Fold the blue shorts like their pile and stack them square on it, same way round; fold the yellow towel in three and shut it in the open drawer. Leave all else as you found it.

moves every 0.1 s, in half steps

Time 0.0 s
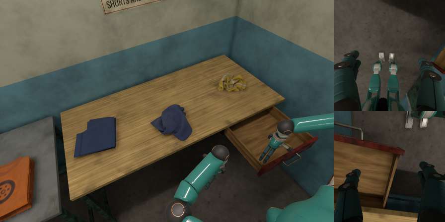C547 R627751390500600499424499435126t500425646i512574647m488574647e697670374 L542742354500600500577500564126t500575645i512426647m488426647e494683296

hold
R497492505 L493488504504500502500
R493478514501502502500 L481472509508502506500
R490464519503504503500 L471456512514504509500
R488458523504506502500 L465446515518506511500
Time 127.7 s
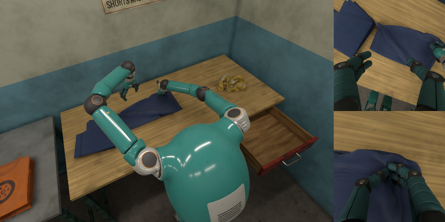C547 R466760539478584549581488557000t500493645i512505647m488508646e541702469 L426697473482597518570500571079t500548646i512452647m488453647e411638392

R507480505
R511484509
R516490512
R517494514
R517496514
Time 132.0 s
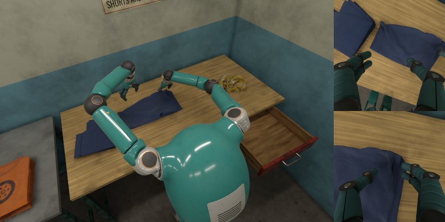C547 R474740533478588543580491559052t500465645i512534646m488534646e554694475 L426697473482597518570500571079t500548646i512452647m488453647e411638392

R499442450486496496500
R499444450485496498500
R496444450486496499500
R499446453487498498500e501466502
R499450456489498496500
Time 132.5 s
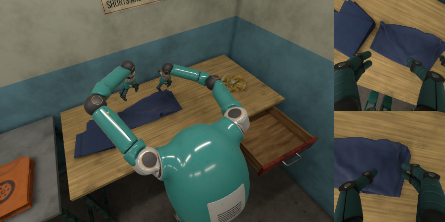C547 R474725519479593531577496563052t500465645i512534646m488534646e555686476 L426697473482597518570500571079t500548646i512452647m488453647e411638392

R499454459490498498500
R498462464490498498500
R499464472492498499500
R498478483494498500500
R500494494
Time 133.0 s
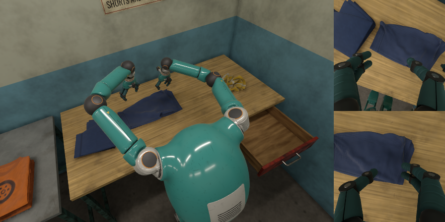C547 R474715510480595524576500565052t500465645i512534646m488534646e554681476 L426697473481597518570500571079t500548646i512452647m488453647e411638392

hold
hold
R500500500
B500502501
B501505502
B503509503
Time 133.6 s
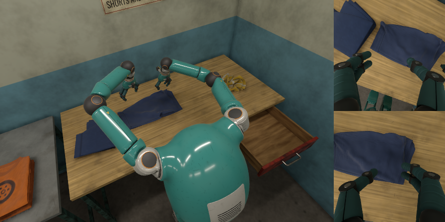C547 R473715509480595524576500565052t500465645i512534646m488534646e553681475 L426697473481597518570500572079t500548646i512452647m488453647e410638392

B504513505
B505516507
B506519508
B507522509
B508526510
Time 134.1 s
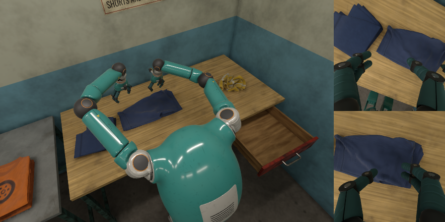C547 R459715507479595523574500567052t500465645i512534646m488534646e540681475 L413697469481597517568500573079t500548646i512452647m488453647e399638387

B508528511
B509530512
B509533514
B510535514
B511536515
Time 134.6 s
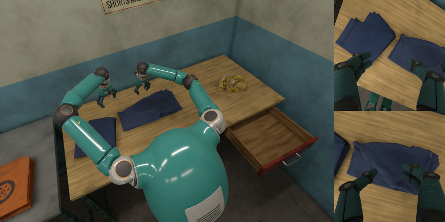C547 R435715500478595522571500571052t500465645i512534646m488534646e517681472 L390697460480597517564500577079t500548646i512452647m488453647e381638378

B511537515
B511538515
B511539515
B511539516
B511538516
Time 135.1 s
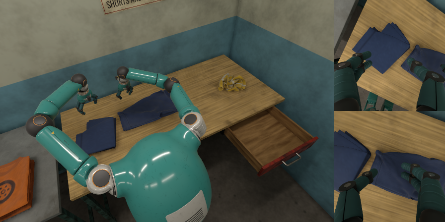C547 R408715492477595521567500574052t500465645i512534646m488534646e489681468 L365697450479597516560500580079t500548646i512452647m488453647e358638366

B511538516
B511537515
B511536514
B510534514
B510532513
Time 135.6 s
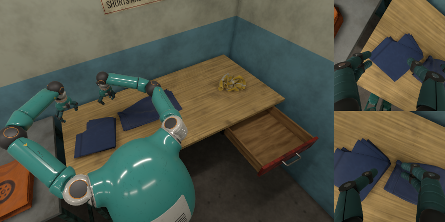C547 R379715481476595520563500578052t500465645i512534646m488534646e462681462 L339697437479597514555500583079t500548646i512452647m488453647e337638353

B509530512
B508528511
B507525510
B507522509
B506519508
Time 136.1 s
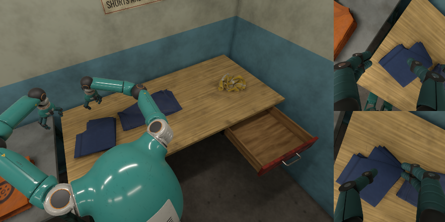C547 R357715472475595518559500581052t500465645i512534646m488534646e443681457 L318697425478597513552500586079t500548646i512452647m488453647e322638343

B505515507
B503512505
B502509503
B501505502
hold
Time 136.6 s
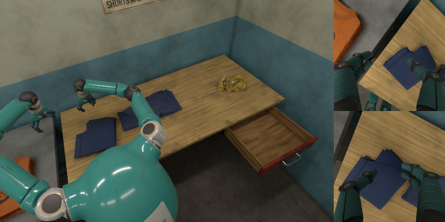C547 R348715468475595518558500582052t500465645i512534646m488534646e435681455 L311697420478597513550500587079t500548646i512452647m488453647e317638338

hold
hold
hold
hold
R505502503t500501500i500499500m500499500 L511504504502492499500t500493500i500507500m500507500
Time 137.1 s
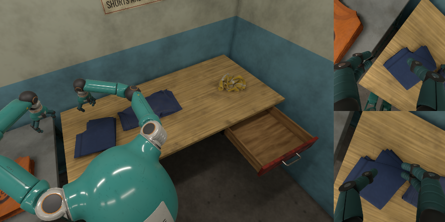C547 R349715468475595518558500582052t500465645i512534646m488534646e435681455 L311697421478597513550500587079t500548646i512452647m488453647e317638339

R512504508499502498500t500507499i500494499m500494499 L523506509502484496500t500487500i500512500m500512500
R515506508497502497500t500503500i500497500m500498500 L530508511503480495500i500512500m500512500
R515506508497502497500t500510499i500492499m500492499 L530508511503478495500t500494500i500506500m500506500
R516506510t500498501i500501501m500501501 L532510509503478495500t500494499i500505499m500505499
R516506510499502498500 L533510511503476495500t500497500i500503500m500503500
